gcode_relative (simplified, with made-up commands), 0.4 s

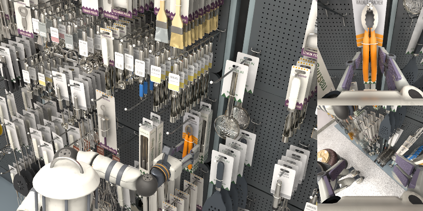R 330 -243 1130, 37 58 -73, 75 -65 -14, 120. L 629 78 1104, 100 8 0, 8 -100 0, 46. Camera -358 -612 2050, 64 54 -54, 66 -75 3

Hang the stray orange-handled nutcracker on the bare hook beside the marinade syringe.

T2 G91 G1 X-5.2 Y-1.0 Z-0.1
